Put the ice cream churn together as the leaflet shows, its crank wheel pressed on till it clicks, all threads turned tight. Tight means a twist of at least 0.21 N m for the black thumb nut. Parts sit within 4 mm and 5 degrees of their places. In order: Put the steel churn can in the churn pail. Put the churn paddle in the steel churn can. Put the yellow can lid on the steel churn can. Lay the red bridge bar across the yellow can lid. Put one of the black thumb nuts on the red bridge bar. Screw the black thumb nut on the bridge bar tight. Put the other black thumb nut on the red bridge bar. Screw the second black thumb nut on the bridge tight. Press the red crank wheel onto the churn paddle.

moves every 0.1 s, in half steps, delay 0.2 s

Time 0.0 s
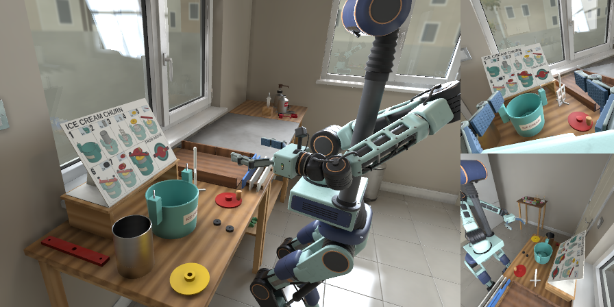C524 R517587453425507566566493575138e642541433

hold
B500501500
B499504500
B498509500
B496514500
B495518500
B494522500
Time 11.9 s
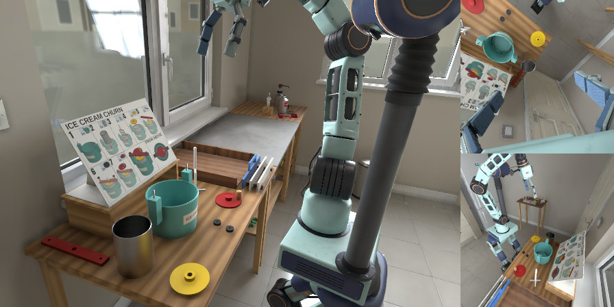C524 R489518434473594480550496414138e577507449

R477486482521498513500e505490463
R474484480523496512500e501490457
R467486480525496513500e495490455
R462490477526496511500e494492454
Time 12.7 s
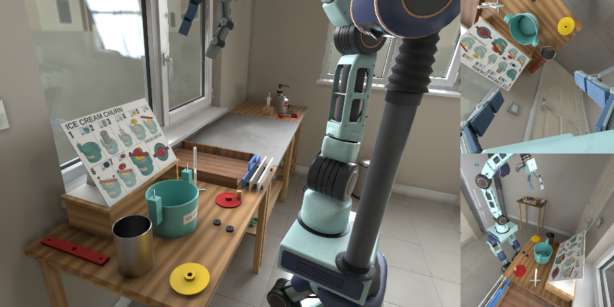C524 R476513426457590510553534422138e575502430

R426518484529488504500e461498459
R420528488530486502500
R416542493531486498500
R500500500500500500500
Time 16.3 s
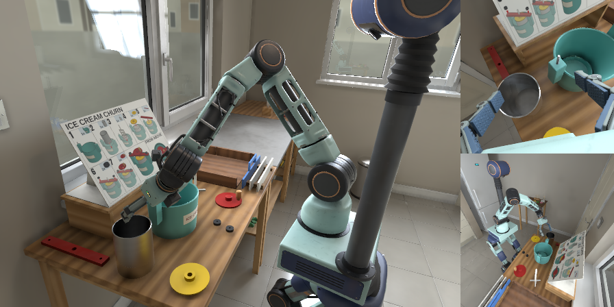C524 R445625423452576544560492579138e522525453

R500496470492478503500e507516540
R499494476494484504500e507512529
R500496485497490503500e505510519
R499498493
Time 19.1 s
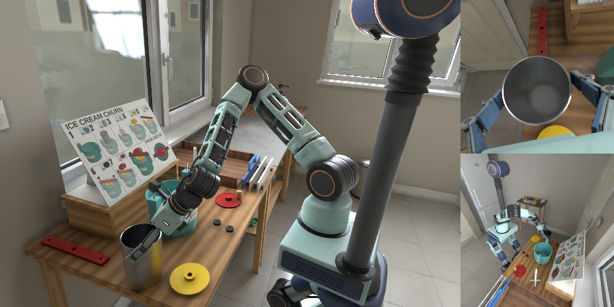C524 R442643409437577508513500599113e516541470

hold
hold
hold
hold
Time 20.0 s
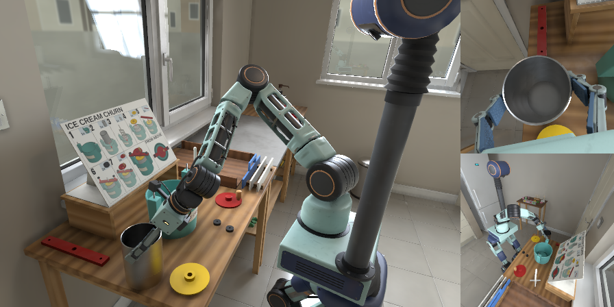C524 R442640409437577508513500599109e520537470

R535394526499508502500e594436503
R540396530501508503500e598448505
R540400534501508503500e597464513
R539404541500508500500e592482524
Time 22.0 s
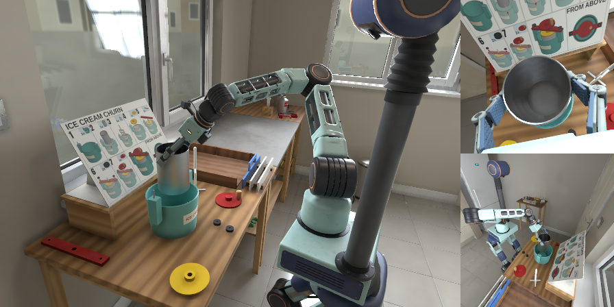C524 R453608471441577525539500592109e569542496

R502582496
R502570496
R502550496
R502530496
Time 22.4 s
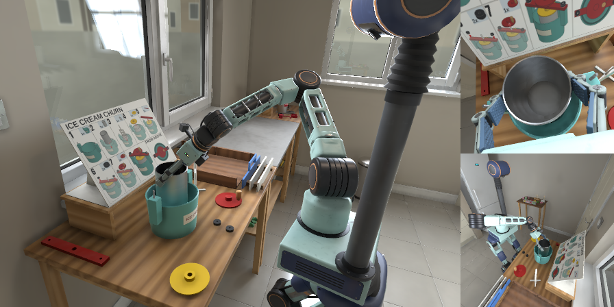C524 R452626471441577525539500592109e564548500

R502512496
hold
hold
R502496501
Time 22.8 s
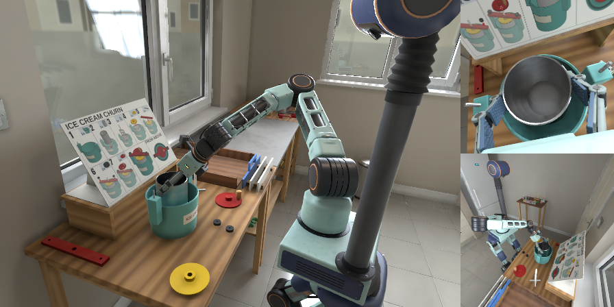C524 R452632471441577524539500592109e562550500

R502500501
R502512501e496512505
R503526499e490522509
R503530499e488522508
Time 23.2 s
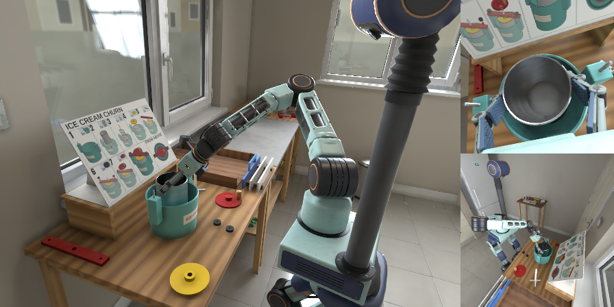C524 R452633471441577525539500592109e562551501

R503526499
R501522498
R501516498
R503508499501500498500
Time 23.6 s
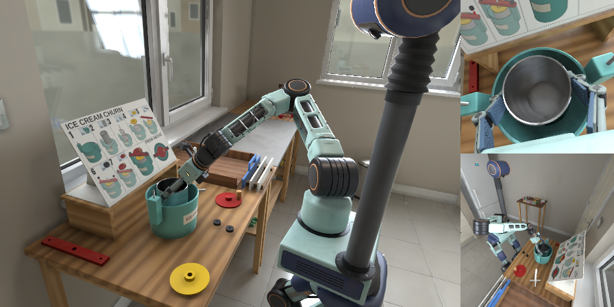C524 R452640471441577524539500592109e560555503

hold
hold
R500502500500500500517
hold
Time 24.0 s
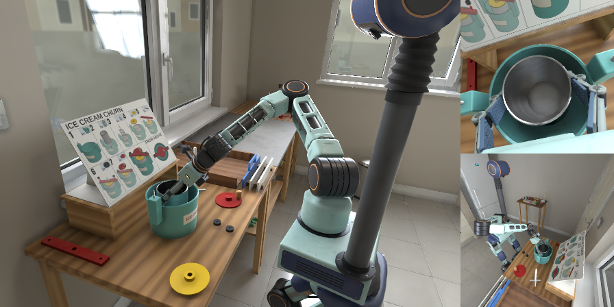C524 R453641470441577525539500592109e559556503

hold
hold
hold
hold
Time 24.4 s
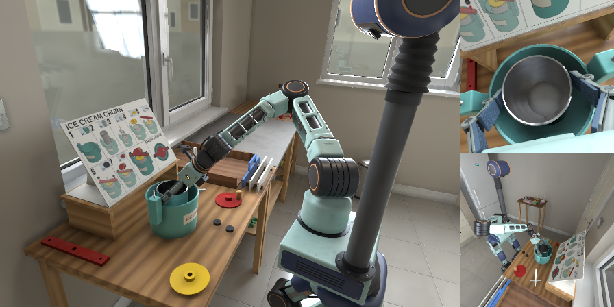C524 R452641470441577525539500592126e559556503

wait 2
R515480495
R530458491500500500495e535468489
R539440490500502500500e547460485
R539432499500504500480e556458480
R529420523500510500500e560456477
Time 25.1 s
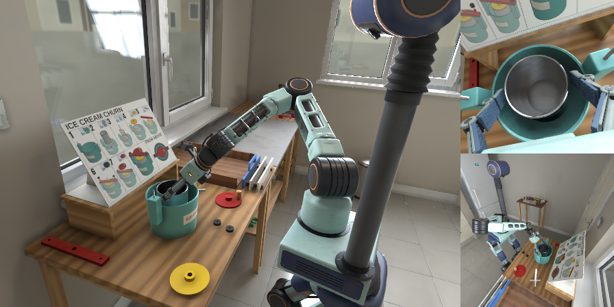C524 R457635469441577525539500592122e565550501

R519416547500514500473e558460477
R512420564501518503500e552470479
R514426573501520503475e549478482
R519446584502520501500e544490488
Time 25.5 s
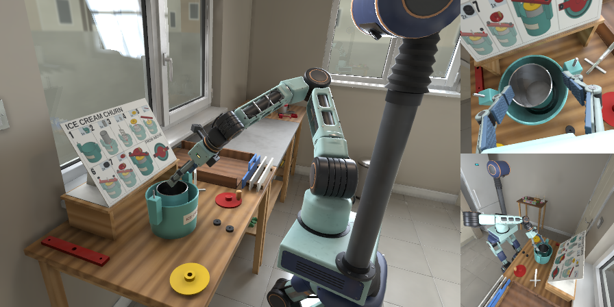C524 R463618476443577530546500589092e578542496

R520468596502520501480e541500496
R522498601501520503500e536512502
R524516603503520503486e530518506
R522524601504518502500e522522509
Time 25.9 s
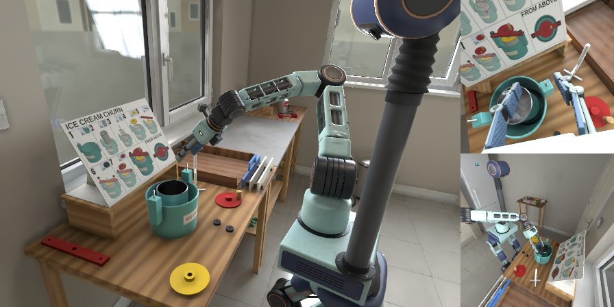C524 R467608495447576538559500581063e587542495

R523526594502516501488e518520510
R518524580502514501500e513518510
R516520565502512501500
R512512544502508501500
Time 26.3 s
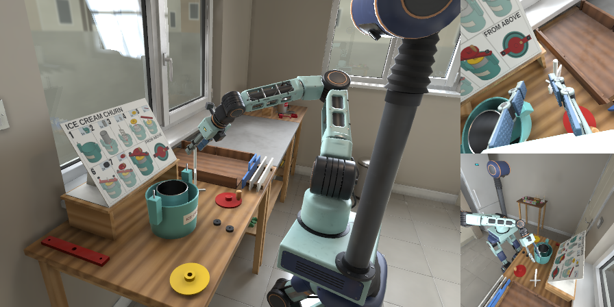C524 R471613515452575545568500573044e591547497

R508506527502506501500
R503504512
hold
hold
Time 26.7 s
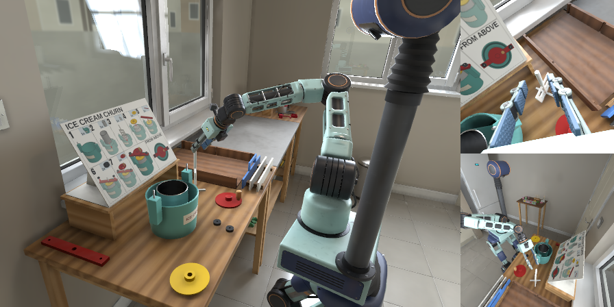C524 R474616524454574549572500569045e592548497

hold
R489516511
R479534519
R476540525e475530522
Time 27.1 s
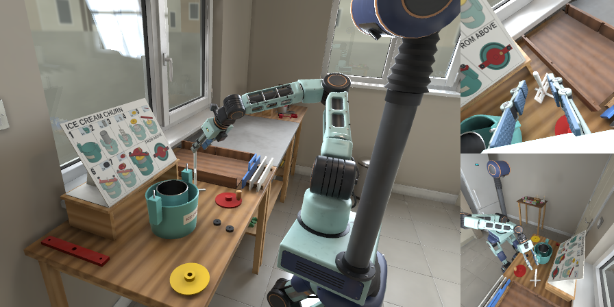C524 R473617525454574549572500569045e591548498

R479536524
R483528519
R488522512
R493510506
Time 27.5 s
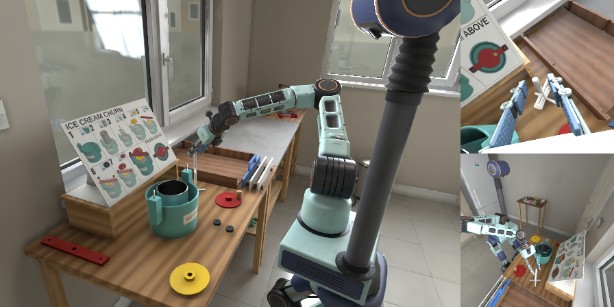C524 R468625530454574549573500569045e586554502

hold
hold
R501498498500500500460
R500498500500500500460
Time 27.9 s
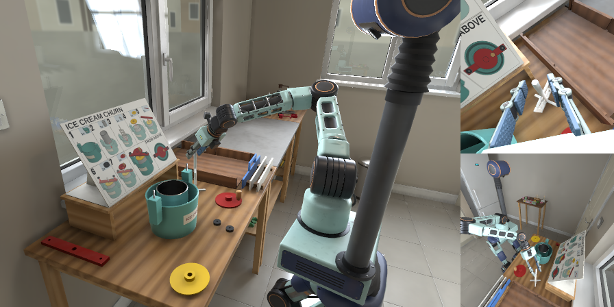C524 R467626531454574549573500569045e585555502

R500500500500500500460
R500500500500500500465
hold
hold
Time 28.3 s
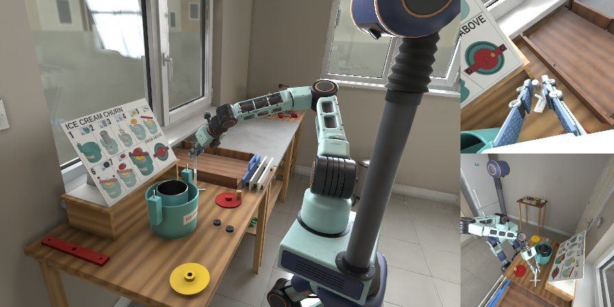C524 R467626531454574549573500569011e585554502

hold
hold
hold
hold
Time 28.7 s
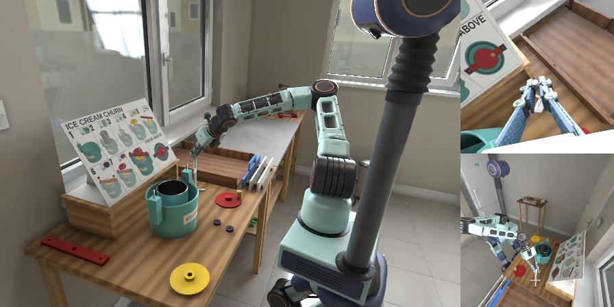C524 R467626531454574549573500569010e585554502

R500474500
R499444497e506474485
R497416488e504464480
R493400480e502456475
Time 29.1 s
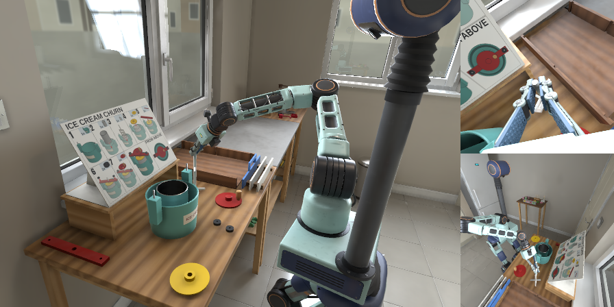C524 R467620531454574549573500569010e586552501

R494390473e499452471
R493394471e497456471
R493394471500502500500e495458472
R492392468e492460473
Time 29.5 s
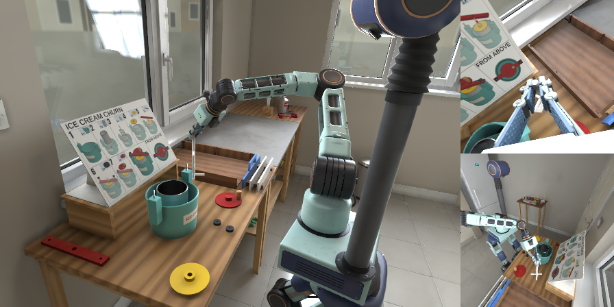C524 R466598525454574549573500569010e586542495

R493396466e489462474
R490398461e486462470
R487410444e479460467
R482428425e474460465
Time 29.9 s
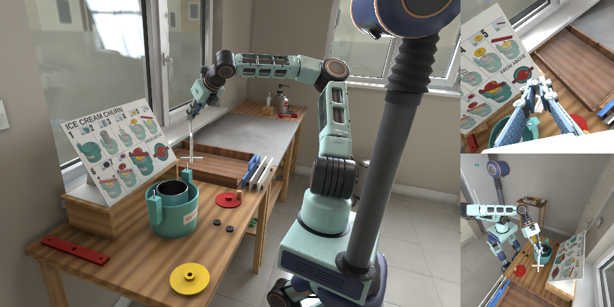C524 R465576518455575549573500568010e583534489

R478458408e471462466
R478482399e468464467
R475506394e466468468
R476524397500502500500e463474469
